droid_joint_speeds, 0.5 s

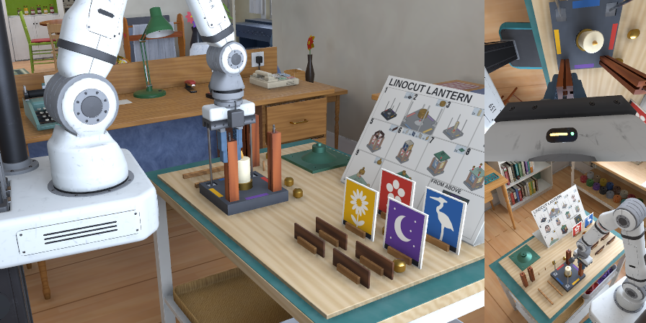R joints -12 16 141 0 22 -84, 378 68 965, 0 0 -100, 99 11 0, 24. Torso joints 572. Base. Camera -30 -1060 1368, 34 88 -33, 93 -37 -3

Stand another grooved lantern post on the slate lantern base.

[0.00, 0.00, 0.00, 0.00, 0.00, 0.00, 0.69, 0.000, 0.000, 0.000, 0.000]
